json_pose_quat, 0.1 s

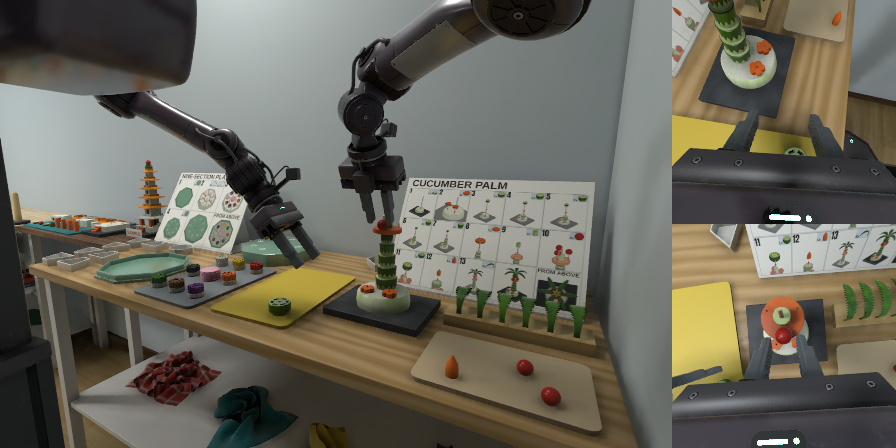R 422 -281 985, 42 -6 -90, -14 -99 0, 29. L 367 -144 904, 0 -65 -76, -100 -1 0, 61. Base. Camera -249 -471 1095, 91 38 -18, 39 -92 0
{"right": {"position": [0.422, -0.281, 0.985], "rotation": [0.015, 0.973, -0.071, 0.218], "gripper": 0.029}, "left": {"position": [0.367, -0.144, 0.904], "rotation": [0.243, 0.666, -0.662, 0.243], "gripper": 0.061}, "base": [0.000, 0.000, 0.000]}

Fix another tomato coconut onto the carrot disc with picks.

{"right": {"position": [0.406, -0.288, 0.998], "rotation": [0.019, 0.973, -0.092, 0.211]}}
